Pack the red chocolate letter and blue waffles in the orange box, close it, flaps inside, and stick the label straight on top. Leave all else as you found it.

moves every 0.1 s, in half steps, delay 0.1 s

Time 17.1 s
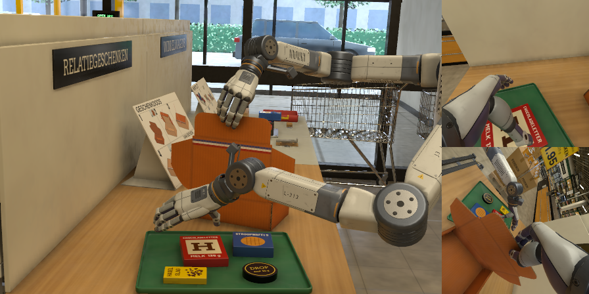C512 R510560621467594508477500403000t516541623i521556625m504552625r487550621l473551609e592527692 L485611571489583555599507510096t515521618i521385619m504385620r488384616l472387596e587581507

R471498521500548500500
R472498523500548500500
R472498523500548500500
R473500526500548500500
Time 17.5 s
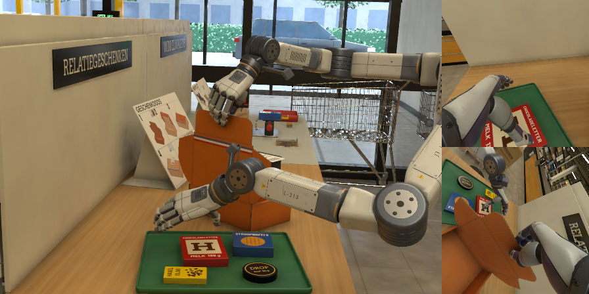C512 R505559626471594518446500416000t516541623i521556625m504552625r487549621l473551609e592524691 L485611571489583555599506510096t515521618i521385619m504385620r488384616l472387596e587581507

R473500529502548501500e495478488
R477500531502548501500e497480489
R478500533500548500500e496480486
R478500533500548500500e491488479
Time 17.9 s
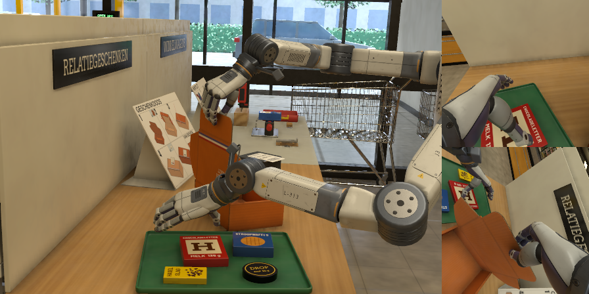C512 R500560633479594527420500440000t516541623i521556625m504551625r487549621l473551609e591520689 L485611571489583555599506510096t515521618i521385619m504385620r488384616l472387596e587580507

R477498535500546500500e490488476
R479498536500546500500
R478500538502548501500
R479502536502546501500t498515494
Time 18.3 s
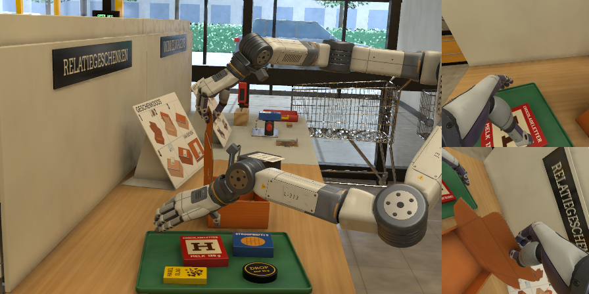C512 R495559641490594532405500469000t516541623i521556625m504551625r487549621l473551609e589518685 L485611571489583555599506510096t515521618i521385619m504385620r488384616l472387596e587581507

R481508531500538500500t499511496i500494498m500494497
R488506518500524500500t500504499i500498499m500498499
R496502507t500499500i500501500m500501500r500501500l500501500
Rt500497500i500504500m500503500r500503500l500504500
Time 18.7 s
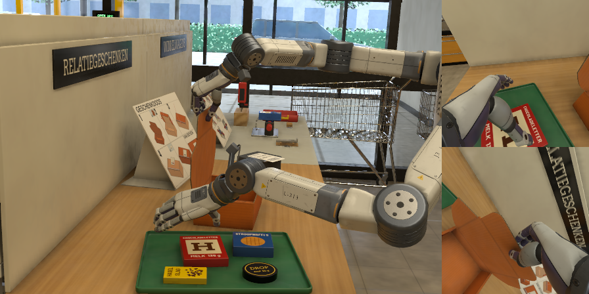C512 R492560646497594534400500492000t516540624i521556625m504552626r487549621l473551609e587517679 L485611571489583555599506510096t515521618i521385619m504385620r488384616l472387596e587581507

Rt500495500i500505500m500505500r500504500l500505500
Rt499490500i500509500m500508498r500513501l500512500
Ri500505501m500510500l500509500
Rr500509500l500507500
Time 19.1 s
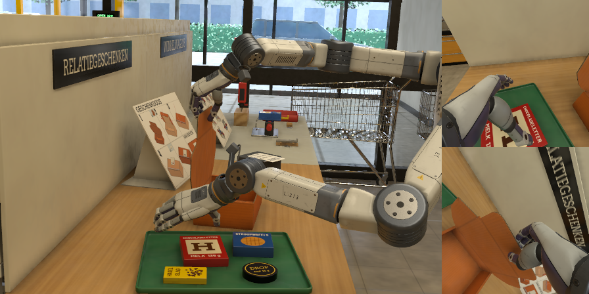C512 R493560646497594534400500492013t516533624i521564625m504559624r487558621l473560609e587517679 L485611571489583555599506510096t515521618i521385619m504385620r488384616l472387596e587581507

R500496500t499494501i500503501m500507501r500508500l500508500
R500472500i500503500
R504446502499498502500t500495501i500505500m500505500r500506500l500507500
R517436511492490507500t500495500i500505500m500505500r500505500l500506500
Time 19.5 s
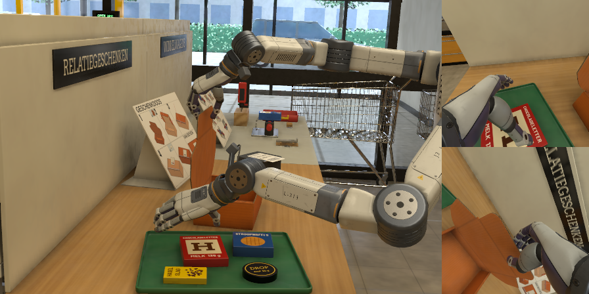C512 R492557646497594534400500492026t515526625i521567626m504567626r487568621l473569609e587516679 L485611571489583555599506510096t515521618i521385619m504385620r488384616l472387596e587581507

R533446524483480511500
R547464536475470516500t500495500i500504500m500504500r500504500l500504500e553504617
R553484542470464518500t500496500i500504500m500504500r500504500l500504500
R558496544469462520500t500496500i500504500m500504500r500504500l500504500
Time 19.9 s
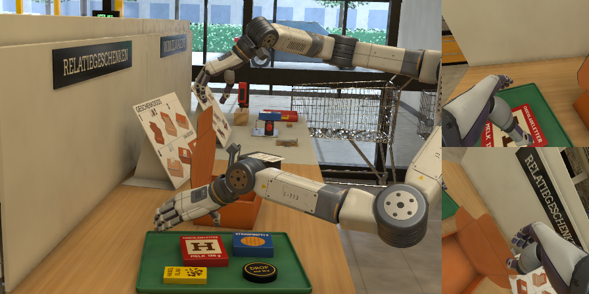C512 R499547650484596521403489476037t515521625i521573626m504573626r487573621l473575609e593514693 L485611571489583555599506510096t515521618i521385619m504385620r488384616l472387596e587581507

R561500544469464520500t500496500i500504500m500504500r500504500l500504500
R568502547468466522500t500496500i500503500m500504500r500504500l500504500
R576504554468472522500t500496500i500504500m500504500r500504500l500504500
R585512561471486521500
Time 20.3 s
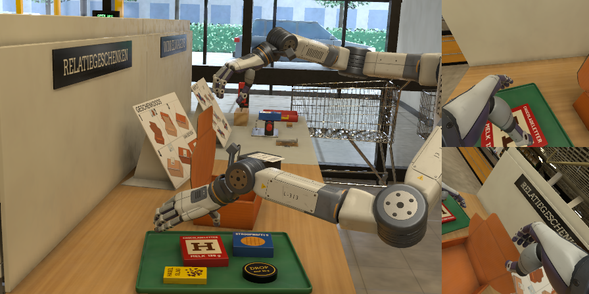C512 R511547658467594494415468458047t515516625i521578626m504578626r487579621l473581609e611524717 L485611571489583555599506510096t515521618i521385619m504385620r488384616l472387596e587581507

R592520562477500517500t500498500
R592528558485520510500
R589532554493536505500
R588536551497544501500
